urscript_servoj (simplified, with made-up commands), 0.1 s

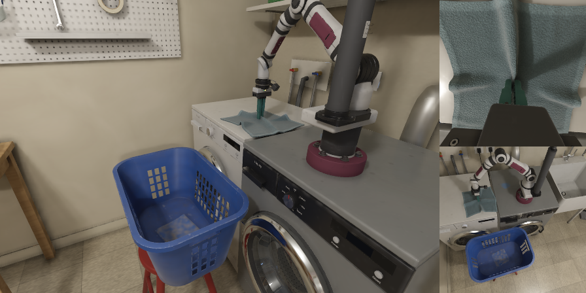R joints 3 47 95 -11 44 -15, 438 -26 881, 1 0 -100, 0 -100 0, 4. Camera -406 625 1219, 80 -41 -43, -46 -89 0
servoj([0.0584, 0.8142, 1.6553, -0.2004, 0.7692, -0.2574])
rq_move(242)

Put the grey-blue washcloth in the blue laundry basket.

servoj([0.0569, 0.7165, 1.6473, -0.2334, 0.9026, -0.3110])
rq_move(251)
